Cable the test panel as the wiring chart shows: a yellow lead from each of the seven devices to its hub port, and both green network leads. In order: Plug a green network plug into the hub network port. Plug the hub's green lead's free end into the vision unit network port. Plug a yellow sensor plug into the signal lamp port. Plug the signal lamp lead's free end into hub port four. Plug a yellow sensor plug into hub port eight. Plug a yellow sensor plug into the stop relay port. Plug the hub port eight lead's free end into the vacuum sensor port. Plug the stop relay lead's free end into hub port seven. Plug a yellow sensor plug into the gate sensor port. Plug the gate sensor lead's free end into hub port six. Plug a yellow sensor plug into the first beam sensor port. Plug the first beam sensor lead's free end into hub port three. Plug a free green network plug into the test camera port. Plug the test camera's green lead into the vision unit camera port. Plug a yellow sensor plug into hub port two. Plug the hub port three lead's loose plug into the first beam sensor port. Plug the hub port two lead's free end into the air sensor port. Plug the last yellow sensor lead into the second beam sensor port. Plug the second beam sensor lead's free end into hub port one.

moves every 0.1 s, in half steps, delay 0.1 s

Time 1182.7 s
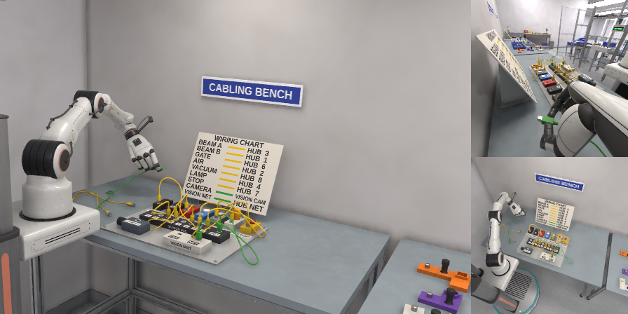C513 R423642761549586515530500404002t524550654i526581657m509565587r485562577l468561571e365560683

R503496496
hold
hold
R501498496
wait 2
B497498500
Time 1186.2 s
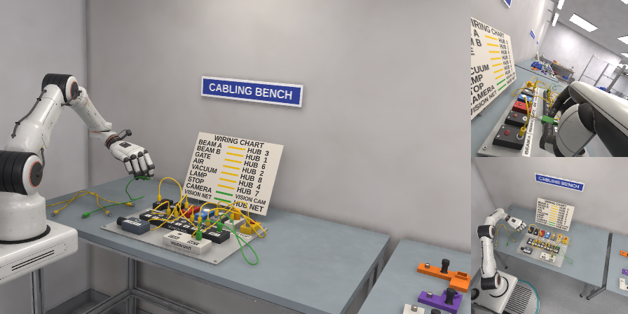C513 R419635699541591492569463439002t525549654i526581657m509564589r486562579l469559572e358541630

R504480446457462504500
R504478446459462504500
R502480446459462504500
R502480446459464504500
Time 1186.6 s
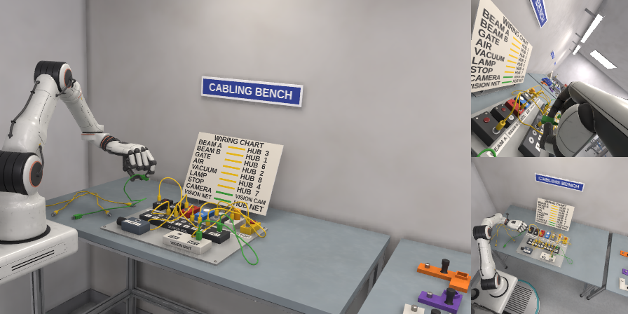C513 R420631686544587476584451476002t525549654i526581657m509564589r486562579l469559572e356530621

R502480446457464504500
R504480446459462504500
R504480446459462504500
R504482446459462504500
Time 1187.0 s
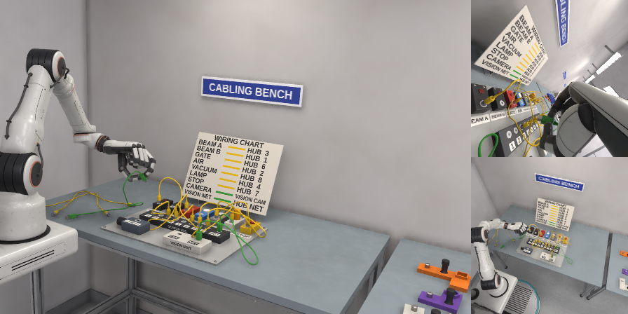C513 R421626675550578463587453517002t525549654i526581657m509564589r486562579l469559572e355521610

R502486446459462504500
R502494446461462504500
R502504446461462504500
R504516448459464504500
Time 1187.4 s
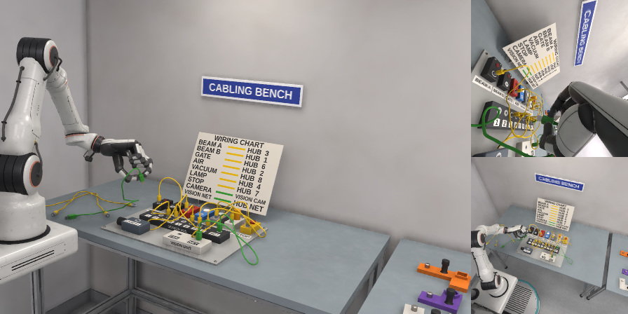C513 R422623663560567456577467554002t525549654i526581657m509564589r486562579l469559572e354514597

R503526450461464504500
R503536454467468505500
R502544460473474506500
R500548472479482503500
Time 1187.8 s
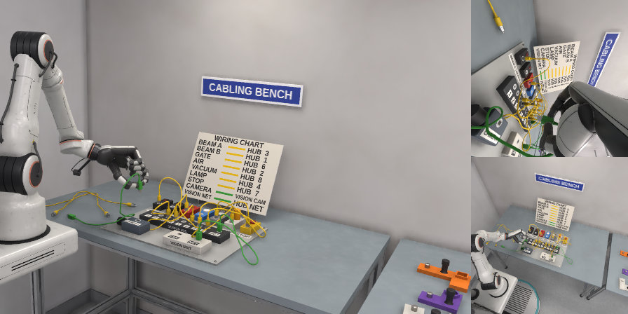C513 R423628653570555455559489580002t525549654i526581657m509564589r486562579l469559572e354510589

R501552482488488502500
R499552490493494503500t502522489i505479488
R501548494t501518491i503482490l500501500
R500540498t502520490i504480489
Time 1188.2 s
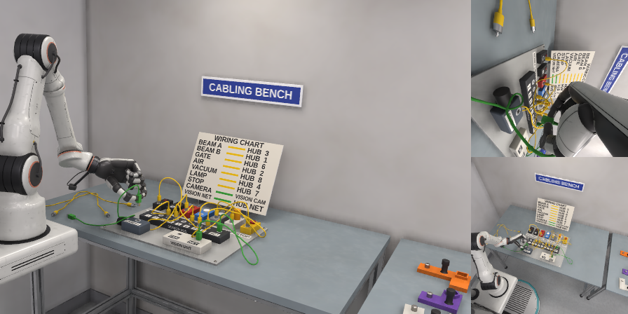C513 R423639648574551456551500586002t525549654i526581657m509564589r486562579l469559572e355513595

R500534500502500500500t502518491i504482490
R500524498t501516493i503484492
R500514498t501511495i500488494m500500499
R500506498i498489494
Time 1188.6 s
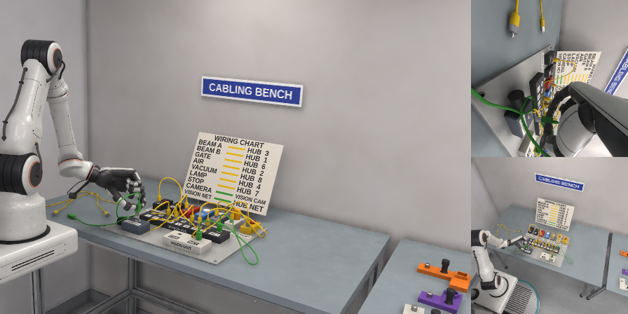C513 R423647649574552456551500586001t525550654i530580657m509564589r486562579l468560572e356516602

hold
Rm500500501
Rl501499500
hold
R500502498502498498500
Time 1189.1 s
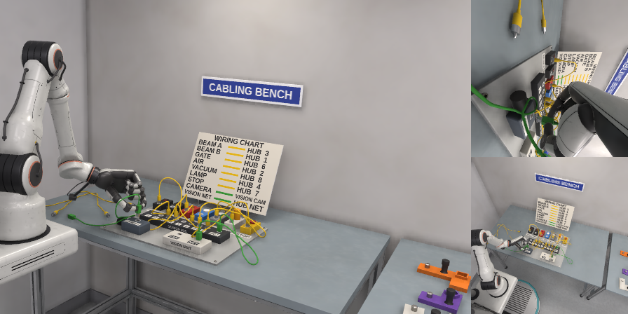C513 R423648649574552456551500586002t524549654i526581657m509564589r486562579l468560572e356517603

R498508500505496497500
R498514500505496495500
R498514500505496493500
R498512498505498495500
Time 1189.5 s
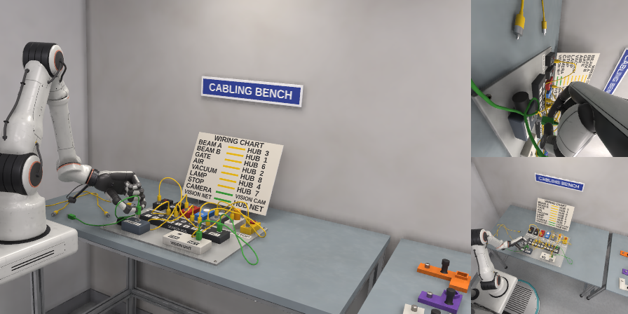C513 R423650649576551459549497587002t524549654i526581657m509564589r486562579l469559572e356518605

R500510498t503514494i503487492
R502510498t503516493i503484491
R500508498t502512495i502488493
R500508498t502511495i502489494
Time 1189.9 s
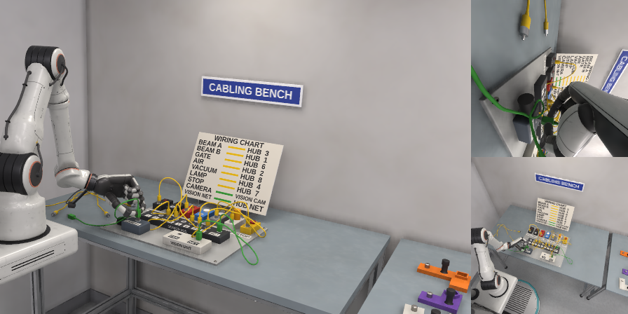C513 R422652649577550461548494587002t525549654i526581657m509564589r486562579l469559572e356520609

R500508498
R503510496t503514494i503487492
R503510496t503516493i503485491
R501510496t503518492i503482490
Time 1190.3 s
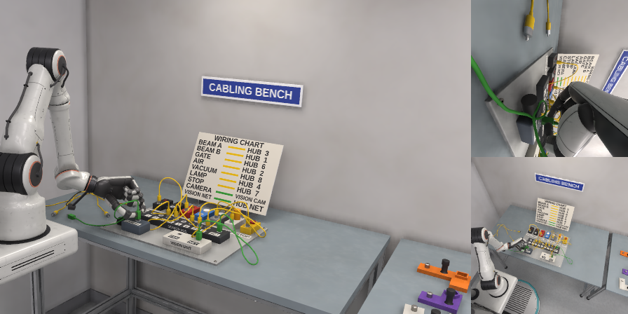C513 R422654649577550461548494587002t524549654i526581657m509564589r486562579l469559572e356522611

R501512496t504520491i504480489
R501514496t505522489i505478487
R503514496t505523489i505477486
R503512496
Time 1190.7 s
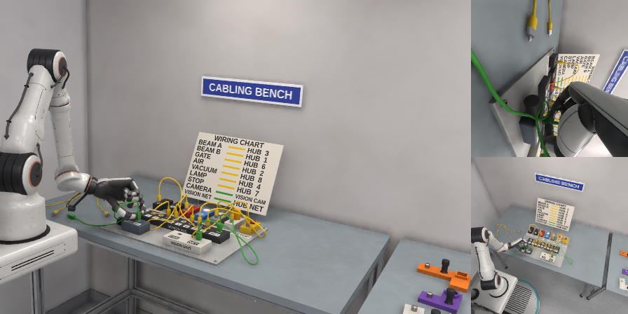C513 R422656649577550461549493587002t523550654i526581657m509564589r486562579l469559572e356523612

R503512496
R503512496
hold
hold
Rt505518492i504482490
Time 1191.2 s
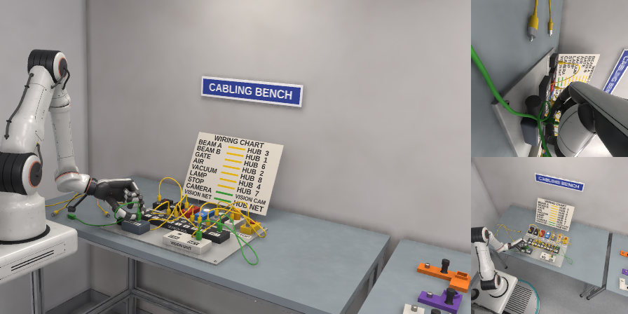C513 R422656649577551461549493587001t522550654i526581657m509564589r486562579l469559572e356523613

Rt501506498i501494497
R503508496t500499500i498500500
Rt501498500i496502500
Rt502498500i499502500
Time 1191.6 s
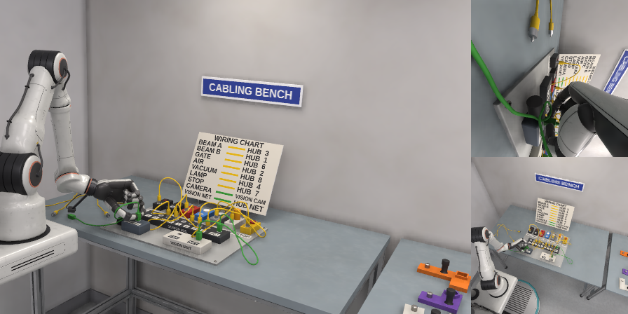C513 R422657649577551461548493587003t520549654i526582657m509564589r486562579l469559572e356523613

Rt501498500i499503500
Rt501494501i499507500m500499503r500499502l500499502
Rt501492500i498509499m500499508
Rt502495500i499506499m500499508r500497508l500499506
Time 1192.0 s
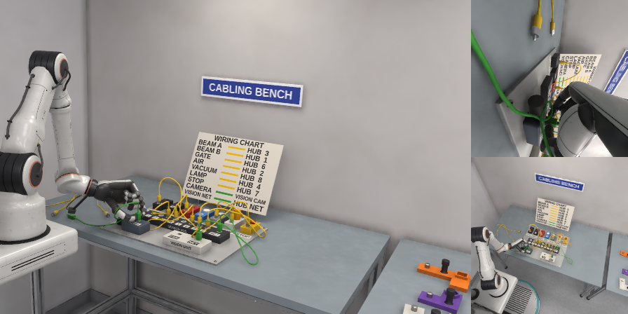C513 R423658649577550461548494587010t522544654i525587657m509563591r486561580l468559573e356524613

Rt502499500m499500509r500498505l502496506
Rm499499508r500498509l502498508
R500496498m500499507r500499507
Rm500500503r500499506l500501504
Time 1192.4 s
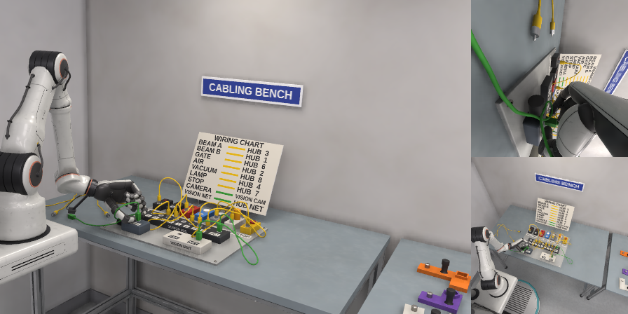C513 R423657649577550461548494587014t524541654i524592656m509562602r486558589l470555581e356524613

R500494498m500500502l500500502
R500494498l500499502
R496494499r500500501
R492492501
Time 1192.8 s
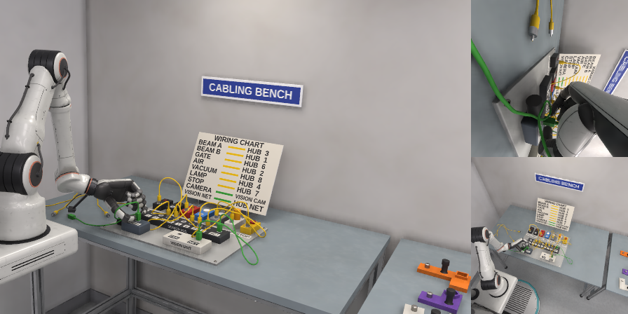C513 R422656649577550461548494587014t524541654i524592656m509562605r486557593l469555584e356523613

R485484506
R480476509
R478462511
R479448507
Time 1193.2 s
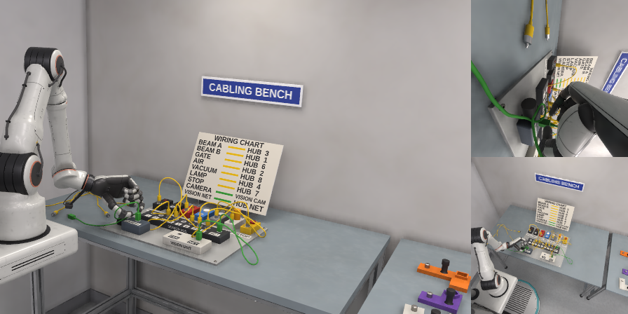C513 R419652651577550461548494587014t524541654i524592656m509561605r486557594l469555585e354521610

R483430506
R487422504
R492436503500500500500
R496458501
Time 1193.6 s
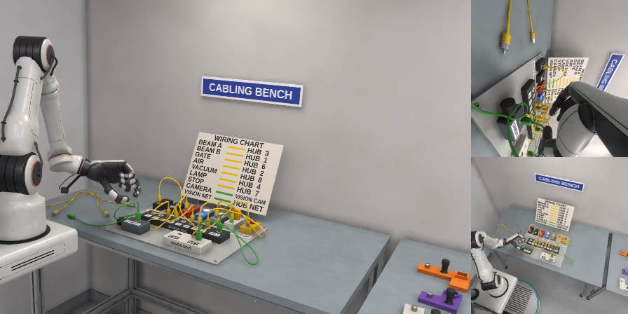C513 R415638653577550461548493587014t524541654i524592656m509561605r486557594l469555585e352514597

R500480500
hold
hold
R500498498
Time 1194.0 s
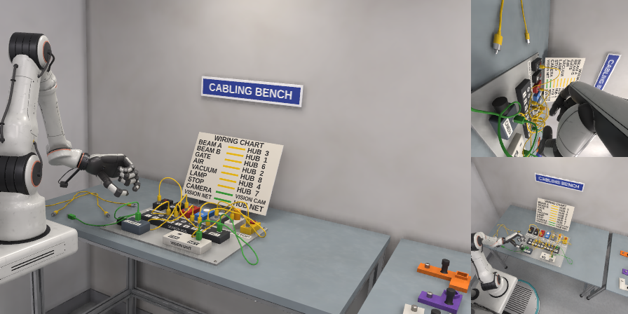C513 R415634653577550461548494588014t524541654i524592656m509561605r486557594l469555585e351511592

R500498498
R500492498t500501500i500499500
R502482498t501503499i501496499m500500498r500500497l501501498
R502474498t500501500i500499500m500500501r500500499l501500500
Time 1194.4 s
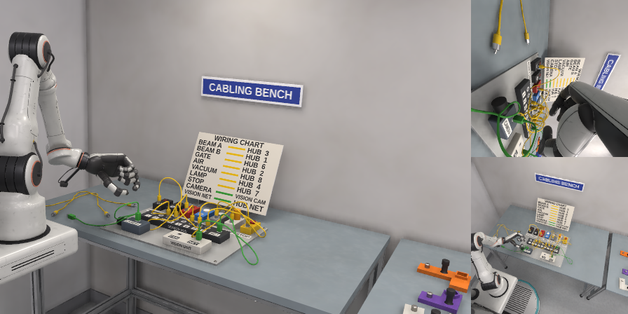C513 R415633653577550461548494587013t524542654i524592657m509561605r486557594l469555585e351511592

R500470498t500503500i500497499m500500499r500500499l501500499
R500476498t500499501i500501501m500500502r500500502l500500501
hold
Rt500499500i500501500r500500501
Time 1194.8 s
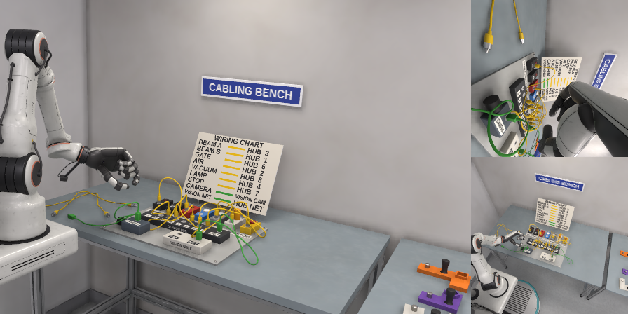C513 R415628653577550461548493587011t524543655i525590657m509561605r486557593l470555584e351509586

hold
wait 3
R500500500
hold
hold
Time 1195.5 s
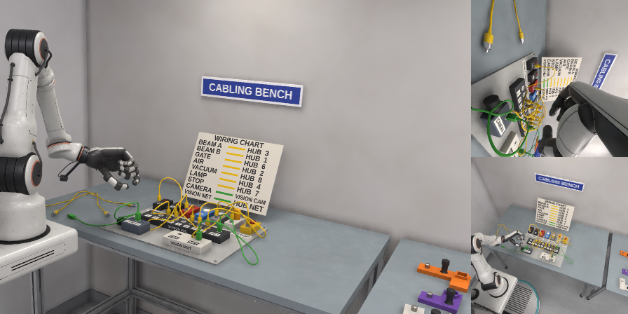C513 R415628653577550461548494587012t524543654i525591656m509561606r486557594l470556585e351509587

hold
B496500500
B483500500
B467500500
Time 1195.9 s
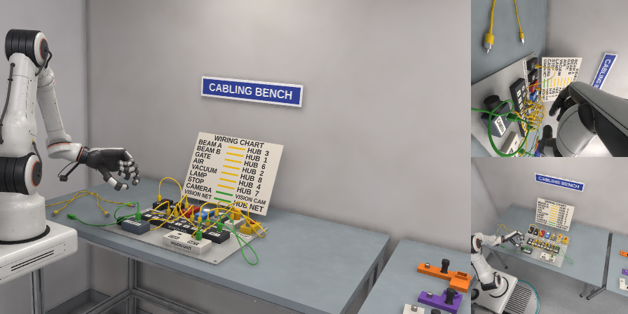C513 R414628652577550461548494587012t524543654i525591656m509561606r486557594l470556585e351509586

B456500500
B455499500
B463499500
B478500500
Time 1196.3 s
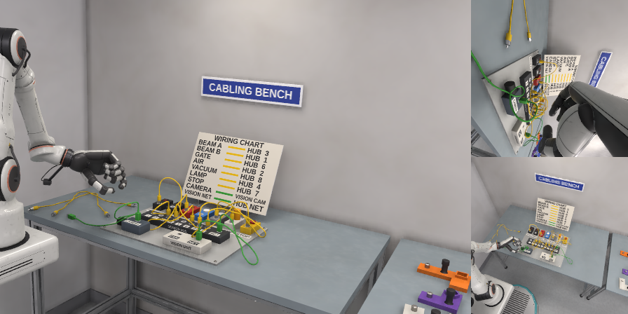C513 R405628636577550461548493587012t524543654i525591656m509561606r486557594l470556585e343509572

R504500503
hold
hold
hold
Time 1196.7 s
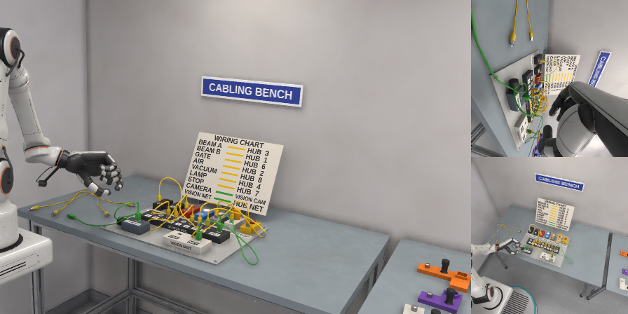C513 R403628634577550461548494588012t524543654i525591656m509561606r486557594l470556585e340509567

hold
R499502496501502504500
R497508495504504511500
R491512493509506520500
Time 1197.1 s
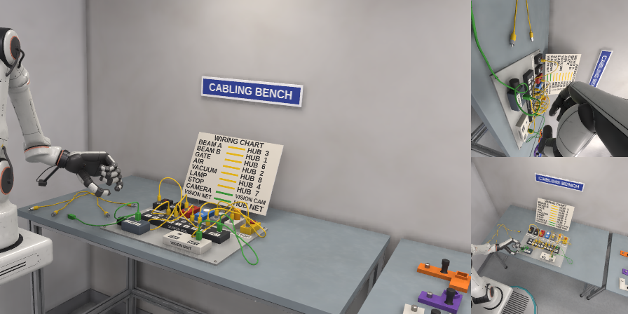C513 R403629633576552461549494587012t524543654i525591656m509561606r486557594l470556585e340509567

R485516492512510526500
R475520494517512533500
R468524499522514542500
R459522506526516544500
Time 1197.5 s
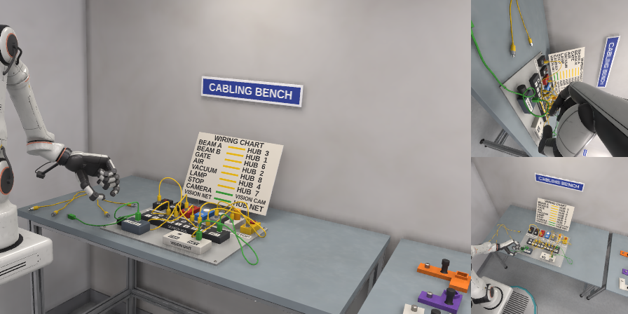C513 R398634632560570462557496582012t524543654i525591656m509561606r486557594l470556585e341508561

R454518513528516547500
R448512521529516547500
R448508527529516547500
R447504533530516545500
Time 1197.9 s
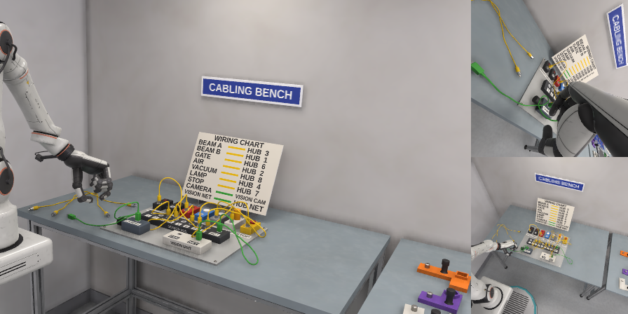C513 R386639637529592474567501575012t524543654i525591656m509561606r486557594l470556585e342506553

R448502537532516543500
R451498541532516543500
R457494546532512541500
R464490549531508535500
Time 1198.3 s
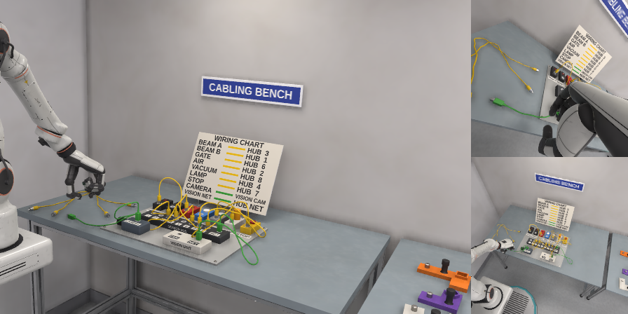C513 R373640647496600494574507567012t524543654i525591656m509561606r486557594l470556585e342505548

R470490550530502531500
R477494547525492522500
R482498542524486516500
R483504536523482511500
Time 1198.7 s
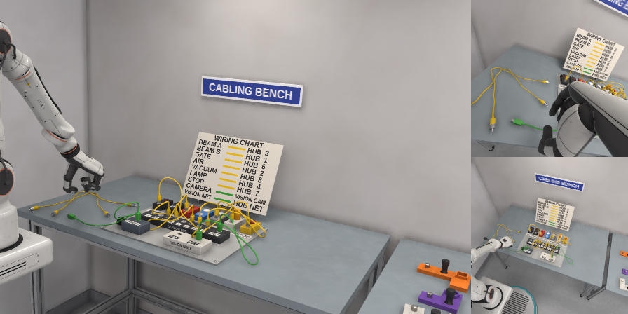C513 R365639659477596513571507570012t524543654i525591656m509561606r486557594l470556585e343505549

R484508528519478509500
R482514524519478511500
R481518519516482514500
R484528514514490514500
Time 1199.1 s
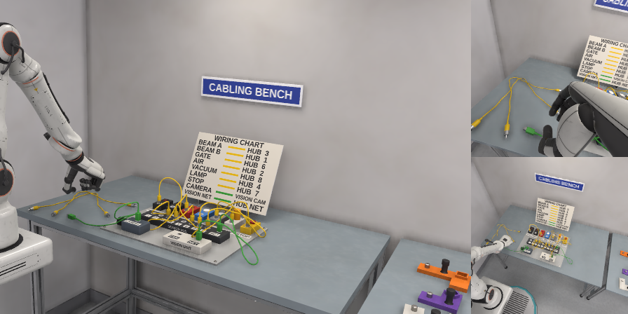C513 R360641666466592522559502581012t524543654i525591656m509561606r486557594l470556585e345506555

R488536512512494514500
R493546509510498512500
R495552507509502507500
R497556504
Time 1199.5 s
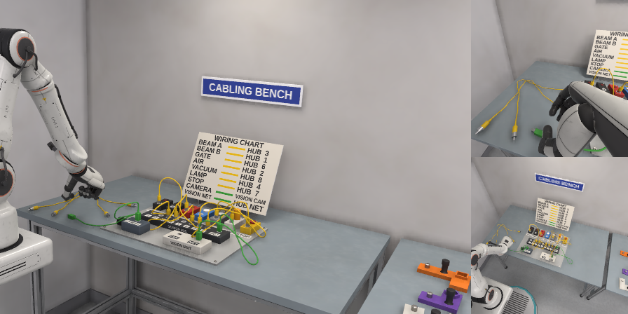C513 R357649670457586527556501583012t524543654i525591656m509561606r486557594l470556585e350510566

R496556499
R496548499
R496536499
R498524500500502498500
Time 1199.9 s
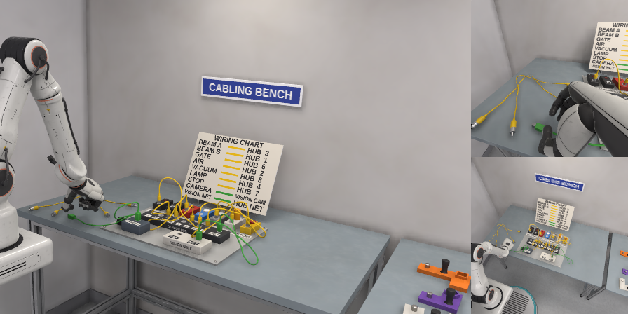C513 R356660671457585529556500583012t524543654i525591656m509561606r486557594l470556585e354515578

R498516498
hold
hold
hold
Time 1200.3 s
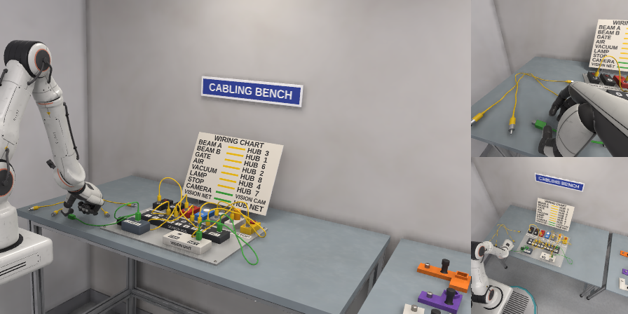C513 R356663671458586529557500582012t524543654i525591656m509561606r486557594l470556585e354517582

R494506501
R487514504500502500500
R483524508500504500500
R481528507
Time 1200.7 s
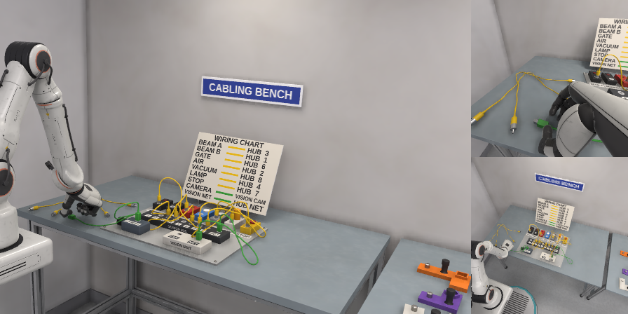C513 R354666672458586530558500582012t524543654i525591656m509561606r486557594l470556585e354518583

R485526506500502500500
R494522501
R500516498
R500510498
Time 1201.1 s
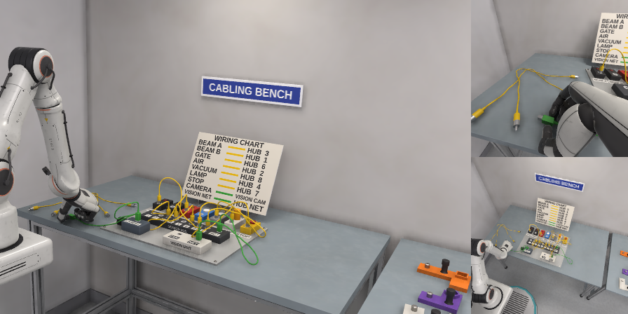C513 R352671673458586530559500581012t525543654i525591656m509561606r486557594l470556585e353522589

hold
R500506498t499500501
Ri499500501
hold
Rt499502501i500499501
Rt499505501i500496501
hold
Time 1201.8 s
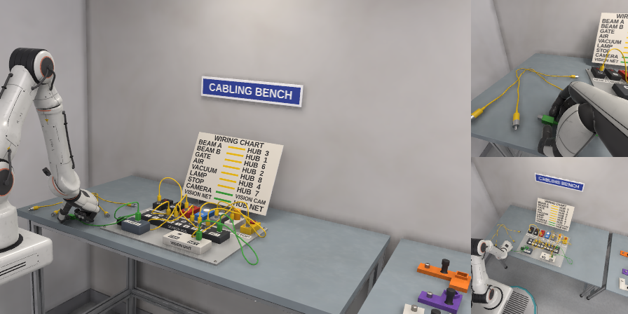C513 R352672673458586530559500581011t525543654i525590656m509561606r486557594l470556585e354522590

Ri500496501
Rt498502500i500496501
Rt498502500i500496501
Rt499503500i501495500
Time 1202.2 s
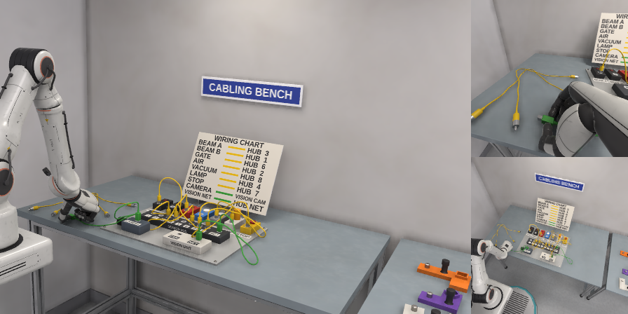C513 R352672673458586530559500581004t526548654i525584656m509561606r486557594l470556585e354522590

Rt499503500i500499500
Rt499500499i500499499m500501499r500500499
Rt499502499i500497499m500500496r500500497l501500497
Rt499504498i500495498m500499495r500500496l501501496
Rm500500495r500500496
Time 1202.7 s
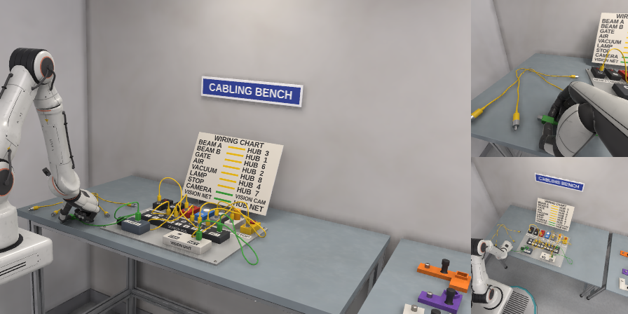C513 R352672673459586530559500581003t526548654i526583656m509562604r486557593l470556584e354522590

Rt500505499i501495499m500500495r500500496l501501496
Rm500500495r500500496
Rm500500496r500501496l501501497
Rt500508497i501493497m500500496r500501496l500501497
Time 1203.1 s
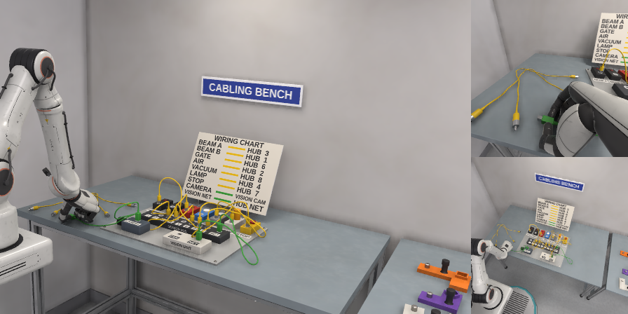C513 R352672673459586530559500581001t526549654i526581656m509561597r486557587l470557579e354522590

R499502496t500515494i502487493m500501497l500501497
R499498496t502522489i504480488m500501497r499501497l500501497
R499484496t502522489m500501497r499501497
R500466498t502521490i504480489m500501497l500501498
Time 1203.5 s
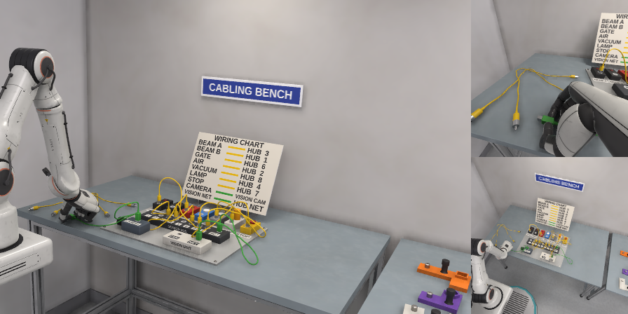C513 R352672673459586530559500581001t525550654i526581656m509562593r486558583l470558575e353522590

R508446497502500498500t501517493i503484492m500501497r500502497l500501498
R517434496503500494500t501515494i503486493m500501498
R531424494504498486500t501512495i502488494
R543422494505498481500t501514493i503485492r499502499
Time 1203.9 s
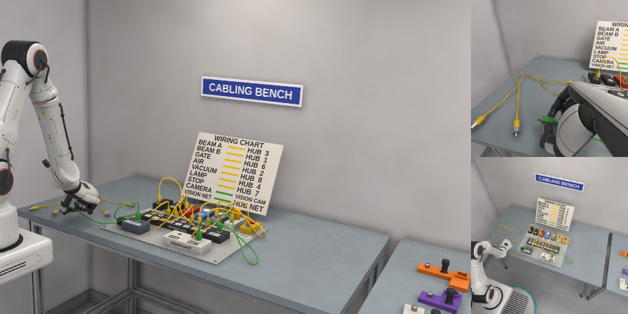C513 R353662673460586531559498581001t525550654i526582657m509564589r486560580l469560572e351516581

R558428492505498477500t502517492i503483490
R568438492506498473500t502519491i504481489
R572448490505498468500t502521489i504479487
R570458488503500468500t503522489i505478487
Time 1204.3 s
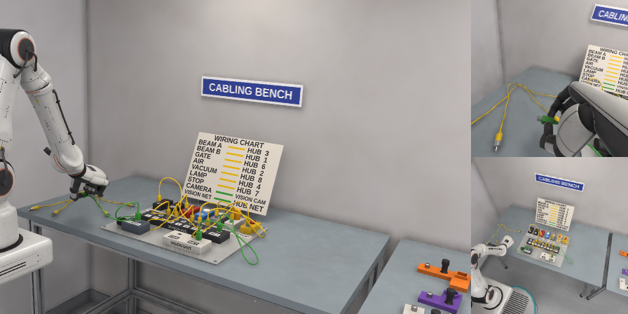C513 R366646672475590535556484581001t525550654i525582657m509564589r485561579l469560572e349509566

R569470486502502470500
R569476486500502470500
R569482484498504469500
R569484482496504469500
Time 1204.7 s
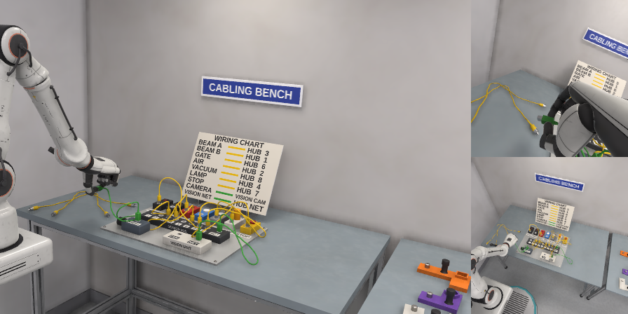C513 R382639669496593536551471581001t526550654i526582657m509564589r485561579l469560572e349508559

R570486480494504469500
R572484480494506469500
R572484478493506469500
R571486474489506468500
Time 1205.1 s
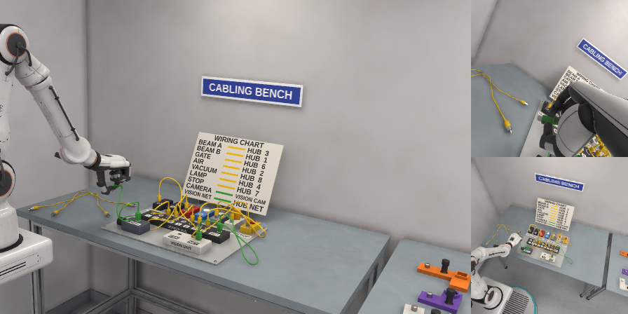C513 R398636665518593533546463580001t526550654i526582657m509564589r485561579l469560572e349507557

R571486472486508470500
R571486470486508470500
R569486470484508471500
R569488468482510471500
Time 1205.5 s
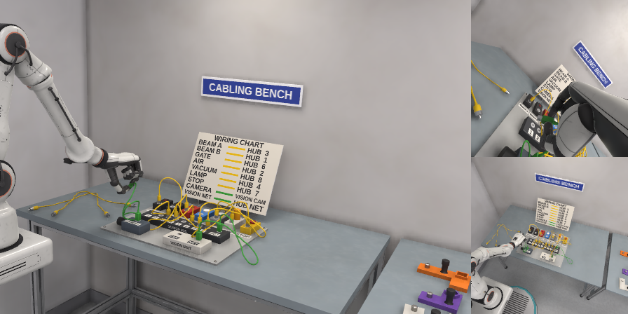C513 R414632659539589524542460582001t526550654i526582657m509564589r485561579l469560572e349507556

R570488464480510473500
R568486464478510472500
R566486461477510474500
R567488459475512476500
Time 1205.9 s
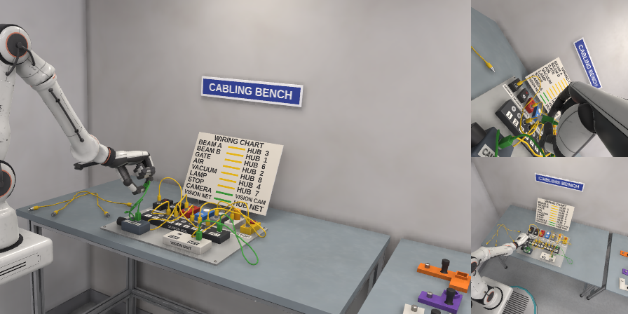C513 R430629651556582508539464585001t526550654i526582657m509564589r485561579l469560572e351507557

R569492456471512478500
R568498453469512479500
R570506448465514479500
R571516444462514480500
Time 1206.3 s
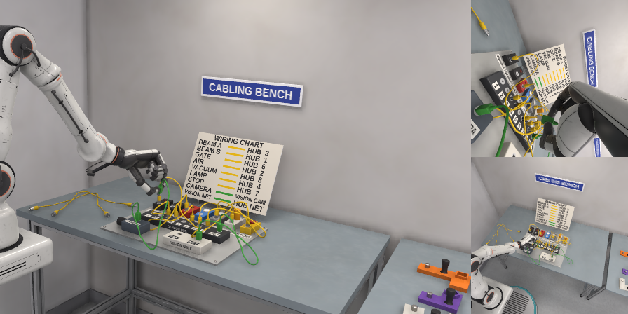C513 R445627641568572488542475588001t526550654i526582657m509564589r485561579l469560572e353508559

R567530445462514484500
R558538450466512487500
R542546460473510490500
R528550472483506493500
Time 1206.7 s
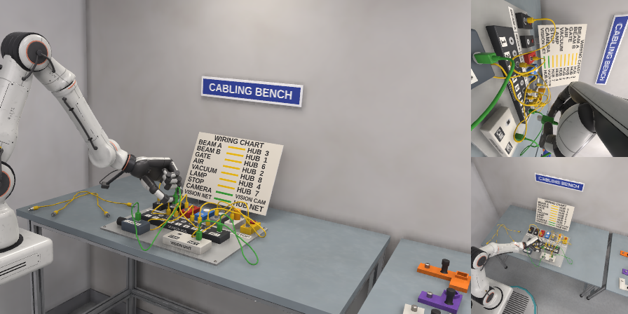C513 R460632628573558464548494587001t526550654i526582657m509564589r485561579l469560572e361512568

R514554484490504497500
R505554493494502497500
R500546498
R498536498t502518491i504481489l500500499
